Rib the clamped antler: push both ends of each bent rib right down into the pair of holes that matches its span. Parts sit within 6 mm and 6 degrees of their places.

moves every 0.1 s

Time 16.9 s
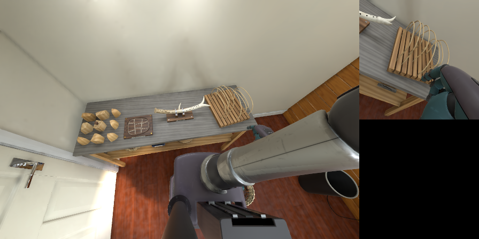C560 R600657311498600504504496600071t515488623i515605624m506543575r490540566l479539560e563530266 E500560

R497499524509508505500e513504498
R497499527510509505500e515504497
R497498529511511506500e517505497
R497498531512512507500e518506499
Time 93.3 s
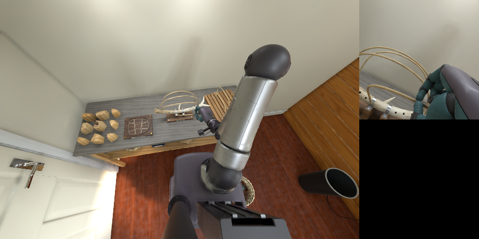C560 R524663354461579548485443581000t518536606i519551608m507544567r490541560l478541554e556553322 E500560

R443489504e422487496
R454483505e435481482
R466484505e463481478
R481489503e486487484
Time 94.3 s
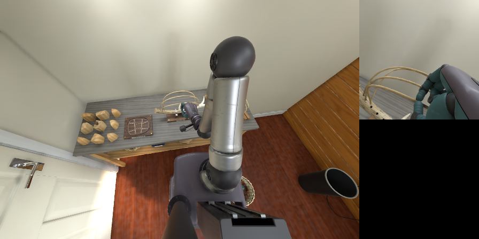C560 R505657357462579549485443581000t518536606i519551608m507544567r490541560l478541554e533546317 E500560

R502499499
R503500499
hold
hold
hold
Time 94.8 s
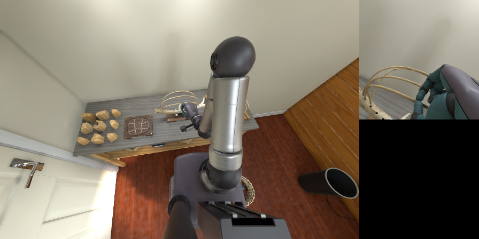C560 R505657357462579549485443581000t518536606i519551608m507544567r490541560l478541554e533546318 E500560

R501501500500500499500
R500504502500499499500e492503503
R499506503500499498500e488505504
R499506503e486505504
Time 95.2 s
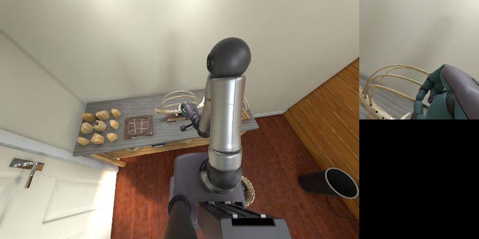C560 R505659358463579548484443581000t518536606i519551608m507544567r490541560l478541554e531547318 E500560

Re491503502
hold
hold
hold
R500500499
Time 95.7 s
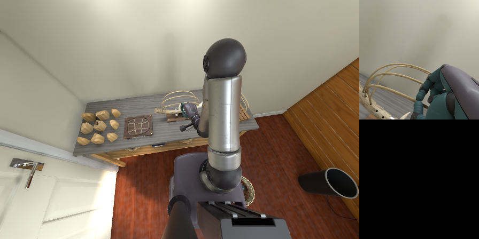C560 R505659358463579548484443581000t518536606i519551608m507544567r490541560l478541554e529548319 E500560

R500501499
R500504501
R500506503e504506508
R500507504e505508510
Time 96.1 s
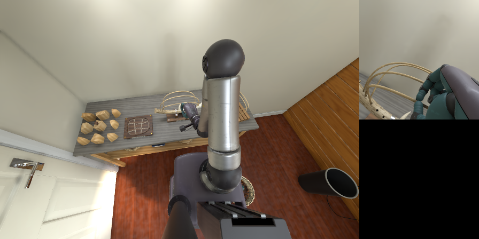C560 R505661359463579548484443581000t518536606i519551608m507544567r490541560l478541554e529549320 E500560

R500507505
R500507505
R500507505
R500505503
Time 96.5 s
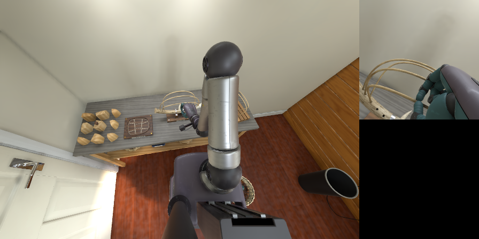C560 R504663361463579548484443581000t518536606i519551608m507544567r490541560l478541554e530552324 E500560

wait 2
R501500499
hold
Rt500501500i501498498m500500501
Ri500499499
Rt500499500i500501500m500500499
Rt500496500i499503500m500500499
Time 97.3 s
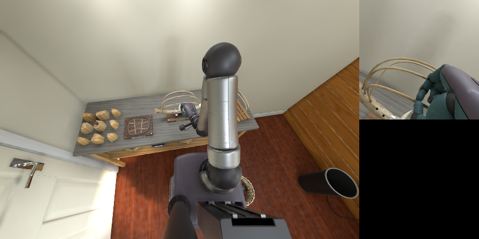C560 R504664361463579548484443581000t518536606i519552608m507544567r490541560l478541554e530553324 E500560

Rt500494501i499505501
Rt500492500i499512500m500499503r500500502l500500502
Rt500497500i499510500m500498504
hold
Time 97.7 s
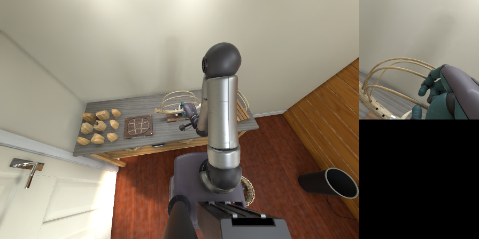C560 R504664361463579548484443581008t518529606i518563608m507542570r490541561l478541556e530553324 E500560

R502498498m499501505r500500502l500500502
R506491496t500501500e498490490
R513482496499501500500r500500502e496481479
R525476502497506501500r500500502e503472470
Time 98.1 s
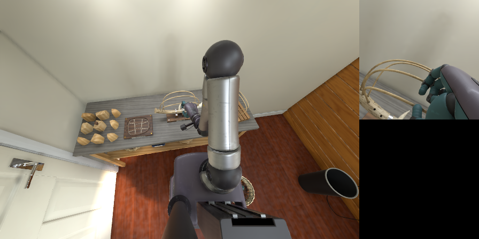C560 R507661360463580548484444581008t518530606i518564608m506544574r490541564l478541558e529550321 E500560

R536475510495511503500l501499501e511470466
R537481513494514504500r500500502e514476470
R531487512495513503500r500499501e511482476
R523492509495512502500r500499501l500499501e492489481
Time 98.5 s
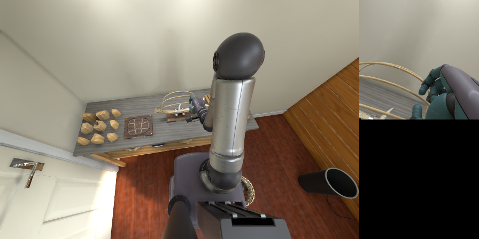C560 R518655365467582548499449586008t518530606i518564608m506544574r490541566l479540559e533541311 E500560

R521494508495511502500e464495484
R519495507495510502500e437503485
R517495507496510502500e432509486
R515494507497510502500e441512487
